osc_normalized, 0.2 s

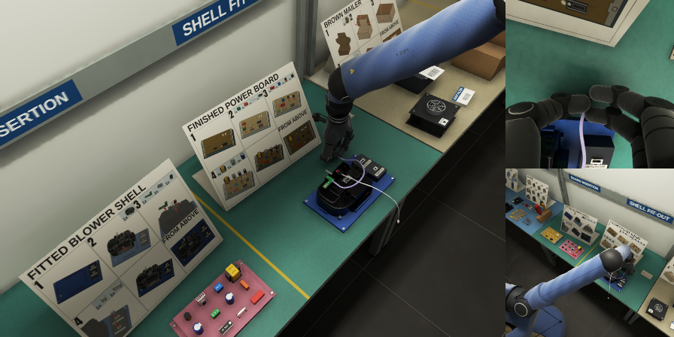R 658 -775 820, -2 -9 -100, -26 -96 9, 0, tips 0 -11 159, 15 9 161, -15 5 159. Base. Camera 481 74 1804, 32 -54 -78, -90 -43 -7

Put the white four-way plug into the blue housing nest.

[-0.020, -0.081, 0.135, -0.073, 0.013, -0.204, 1.00, 0.000, 0.000, 0.000, 0.000, 0.000, 0.000, 0.000, 0.000, 0.000, 0.000, 0.000, -0.002]
